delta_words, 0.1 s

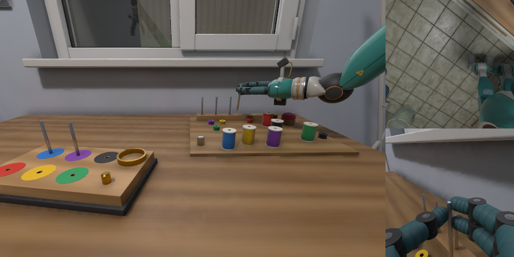R 161 70 568, -78 9 61, 62 -1 79, 0, tips 0 -9 144, 12 8 145, -12 8 146. L -467 -288 -78, 0 100 0, 83 0 56, 126, tips 0 75 145, 12 -74 147, -12 -74 147. Base. Head -34 20. Camera 192, 0 34 94, 100 0 0

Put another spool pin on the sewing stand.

R left 37 up 5 near 38 ccw 5 close 1t500511495i500492496m500491496 L right 0 B500500500 E500500
